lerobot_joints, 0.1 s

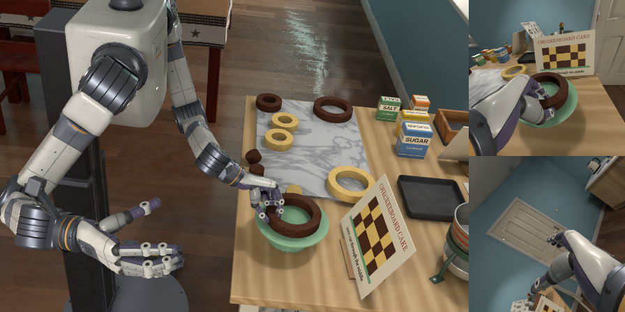R joints -36 13 83 125 -69 44 -134, 255 -560 1276, 89 42 17, 43 -90 2, 96, tips 15 -12 123, 21 106 124, 4 106 125, -13 107 122, -28 104 102. L joints 17 -1 -67 98 -37 -81 103, 459 -132 935, 40 -38 -84, -87 -45 -21, 9, tips 16 -30 124, 16 -63 125, 6 -44 63, -10 -43 56, -22 -42 51. Torso joints 825. Base. Camera 383 -1148 1874, -3 80 -60, 99 10 8
{"right_j1.pos": -35.6, "right_j2.pos": 13.5, "right_j3.pos": 83.4, "right_j4.pos": 125.4, "right_j5.pos": -68.9, "right_j6.pos": 44.4, "right_j7.pos": -134.2, "right_grip.pos": 100, "right_thumb_x.pos": 14.9, "right_thumb_y.pos": -12.0, "right_thumb_z.pos": 123.1, "right_index_x.pos": 21.1, "right_index_y.pos": 105.6, "right_index_z.pos": 124.2, "right_middle_x.pos": 3.9, "right_middle_y.pos": 106.3, "right_middle_z.pos": 125.3, "right_ring_x.pos": -12.6, "right_ring_y.pos": 106.7, "right_ring_z.pos": 121.6, "right_little_x.pos": -28.1, "right_little_y.pos": 104.4, "right_little_z.pos": 102.2, "left_j1.pos": 17.1, "left_j2.pos": -1.1, "left_j3.pos": -67.5, "left_j4.pos": 98.0, "left_j5.pos": -36.8, "left_j6.pos": -81.4, "left_j7.pos": 102.8, "left_grip.pos": 9, "left_thumb_x.pos": 15.6, "left_thumb_y.pos": -30.2, "left_thumb_z.pos": 123.8, "left_index_x.pos": 15.8, "left_index_y.pos": -63.1, "left_index_z.pos": 125.1, "left_middle_x.pos": 6.4, "left_middle_y.pos": -44.4, "left_middle_z.pos": 63.1, "left_ring_x.pos": -10.2, "left_ring_y.pos": -42.6, "left_ring_z.pos": 55.6, "left_little_x.pos": -22.0, "left_little_y.pos": -42.0, "left_little_z.pos": 50.7, "t1.pos": 824.9, "forward.pos": 0.0, "left.pos": 0.0, "turn_left.pos": 0.0}

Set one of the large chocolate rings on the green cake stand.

{"right_j1.pos": -35.6, "right_j2.pos": 13.4, "right_j3.pos": 83.4, "right_j4.pos": 125.4, "right_j5.pos": -68.9, "right_j6.pos": 44.4, "right_j7.pos": -134.3, "right_grip.pos": 100, "right_thumb_x.pos": 14.9, "right_thumb_y.pos": -12.0, "right_thumb_z.pos": 123.1, "right_index_x.pos": 21.1, "right_index_y.pos": 105.6, "right_index_z.pos": 124.3, "right_middle_x.pos": 3.9, "right_middle_y.pos": 106.3, "right_middle_z.pos": 125.3, "right_ring_x.pos": -12.6, "right_ring_y.pos": 106.7, "right_ring_z.pos": 121.6, "right_little_x.pos": -28.1, "right_little_y.pos": 104.3, "right_little_z.pos": 102.2, "left_j1.pos": 17.0, "left_j2.pos": -1.0, "left_j3.pos": -67.5, "left_j4.pos": 97.9, "left_j5.pos": -37.0, "left_j6.pos": -81.2, "left_j7.pos": 102.9, "left_grip.pos": 0, "left_thumb_x.pos": 14.6, "left_thumb_y.pos": -36.2, "left_thumb_z.pos": 122.8, "left_index_x.pos": 16.8, "left_index_y.pos": -56.1, "left_index_z.pos": 123.1, "left_middle_x.pos": 6.4, "left_middle_y.pos": -44.5, "left_middle_z.pos": 63.1, "left_ring_x.pos": -10.3, "left_ring_y.pos": -42.9, "left_ring_z.pos": 55.2, "left_little_x.pos": -21.6, "left_little_y.pos": -41.9, "left_little_z.pos": 50.7, "t1.pos": 825.0, "forward.pos": 0.0, "left.pos": -0.2, "turn_left.pos": 0.0}
